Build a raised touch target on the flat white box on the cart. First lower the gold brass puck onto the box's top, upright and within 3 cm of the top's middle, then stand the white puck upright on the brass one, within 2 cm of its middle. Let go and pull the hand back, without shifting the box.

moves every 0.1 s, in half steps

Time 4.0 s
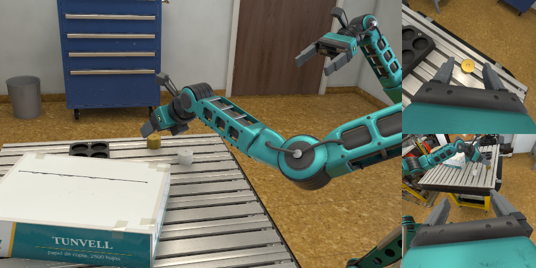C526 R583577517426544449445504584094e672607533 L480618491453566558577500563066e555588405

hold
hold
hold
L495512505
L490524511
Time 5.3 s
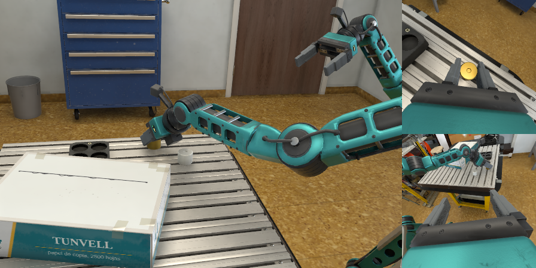C526 R583576517426544449445504584094e672607533 L477626495453566558577500563037e556586413

L500502500500500500490
L500502500500500500490
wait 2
L500484500
L498464498
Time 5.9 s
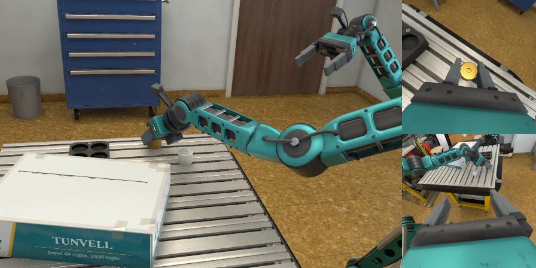C526 R583577517426544449445505584094e672607533 L477625495453567558577500563037e556586412

L495434491
L495416481
L488410466500496500500
L483412449500494500500
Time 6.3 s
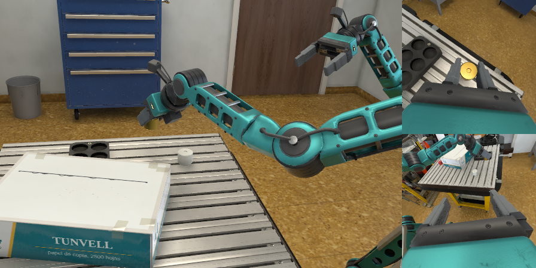C526 R583577517426544449445504583094e672607533 L475607489452567557576500565037e553582407

L477422432500490500500e488488456
L473436420500486500500
L468452411500484500500
L467462405502482500500
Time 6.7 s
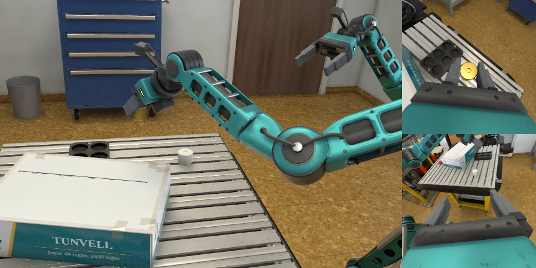C526 R583577517426544449445504583094e672607533 L468595471446567551569500573037e550580396

L467474401502482502500
L467482401500482502500
L467488401500482500500
L467494399500482500500
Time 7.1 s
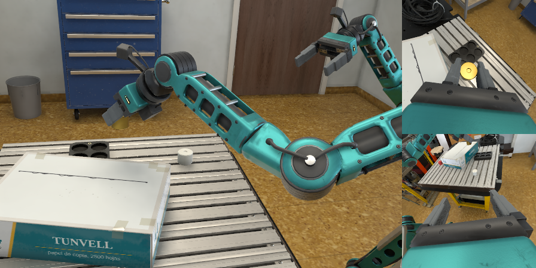C526 R583577517426544449445504583094e672607533 L461592448439566543558500582037e550578383

L467498399500482500500
L467498399500482500500
L469504399500484500500e509498463
L469510401500488500500
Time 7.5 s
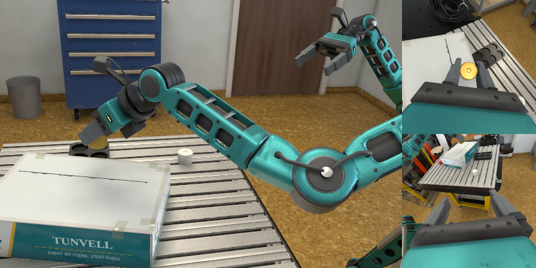C526 R583576517426544449445504583094e672607533 L454592426434566536547500588037e551577374

L471520413500492500500
L477526430500494500500
L488528456
L495524479
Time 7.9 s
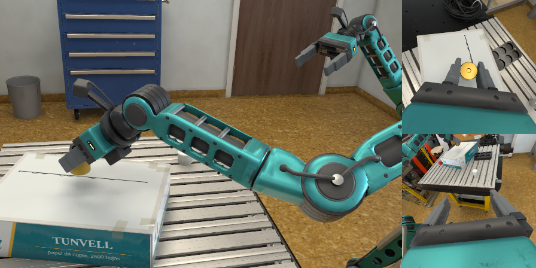C526 R583577517426544449445504584094e672607533 L449598413433566533544500590037e553577369

L499512492
hold
hold
hold
L500514500
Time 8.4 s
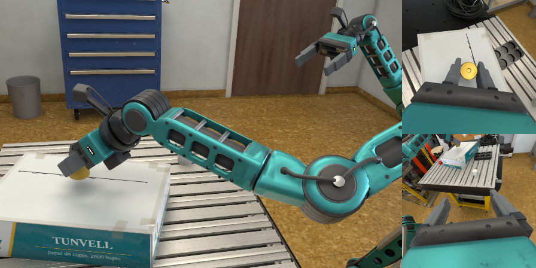C526 R583577517426544449445504583094e672607533 L449599412433566533544500590037e553578368

L500526500
L500528500
L500520500
L502516500
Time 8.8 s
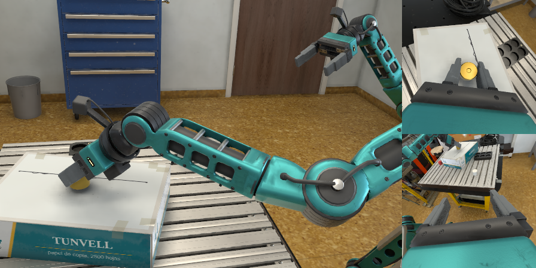C526 R583577517426544449445504584094e672607533 L449605412433566533544500590037e554579369

L502512500
L500506500
hold
hold
L500504500500500500529
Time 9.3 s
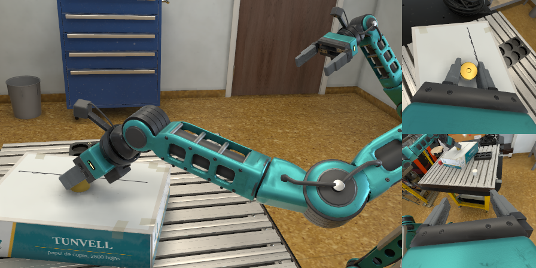C526 R583577517426544449445504584094e672607533 L449606412433566533544500590037e554580369

L500502500
hold
hold
hold
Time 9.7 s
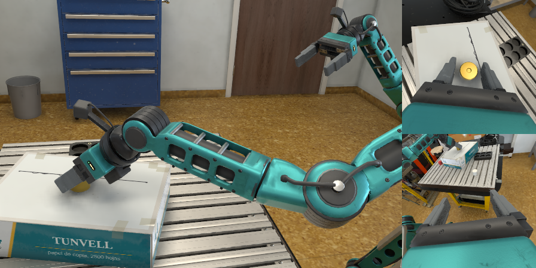C526 R583577517426544449445504584094e672607533 L449606412433566533544500590063e554580369

hold
hold
hold
L508486499
L519468496
